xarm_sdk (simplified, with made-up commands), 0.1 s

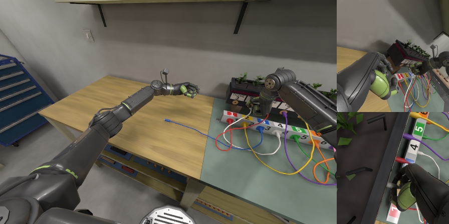R 643 -320 112, 50 40 -77, -21 -80 -56, 0, tips 14 37 105, 18 59 108, 7 45 63, -10 43 56, -22 42 51. L 620 -40 178, -36 -91 -22, -93 38 -1, 9, tips 18 -30 106, 18 -64 108, 6 -43 74, -10 -40 66, -21 -39 59. Base. Camera 100 15 507, 72 15 -67, 20 -98 0
right.set_servo_cartesian([642.7, -320.2, 111.9, -144.1, -18.6, -27.5])
right.set_gripper_position(0)
right.move_thumb(13.9, 37.5, 105.0)
right.move_index(18.1, 59.3, 108.1)
right.move_middle(6.6, 45.2, 62.6)
right.move_ring(-10.2, 43.1, 55.9)
right.move_little(-21.6, 41.6, 50.6)
left.set_servo_cartesian([619.9, -40.4, 178.2, -177.1, -77.5, -114.9])
left.set_gripper_position(81)
left.move_thumb(18.0, -29.8, 105.9)
left.move_index(17.5, -64.3, 107.9)
left.move_middle(5.9, -43.5, 74.0)
left.move_ring(-9.9, -39.9, 66.2)
left.move_little(-21.3, -38.8, 59.3)
base.move(0.0, 0.0, 0.0)

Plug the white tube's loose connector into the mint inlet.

right.set_servo_cartesian([648.2, -319.8, 114.6, -143.6, -19.3, -27.4])
right.set_gripper_position(2)
right.move_thumb(20.1, 58.1, 91.0)
right.move_index(23.2, 36.7, 91.9)
right.move_middle(6.6, 45.2, 62.5)
right.move_ring(-10.4, 43.4, 56.1)
right.move_little(-21.2, 41.6, 50.5)
left.set_servo_cartesian([621.3, -40.3, 177.1, -177.4, -77.6, -114.5])
left.set_gripper_position(84)
left.move_index(17.3, -64.1, 107.8)
left.move_middle(5.8, -43.5, 74.0)
left.move_ring(-9.9, -39.8, 66.2)
left.move_little(-21.0, -38.8, 59.3)
base.move(0.1, 0.0, 0.0)
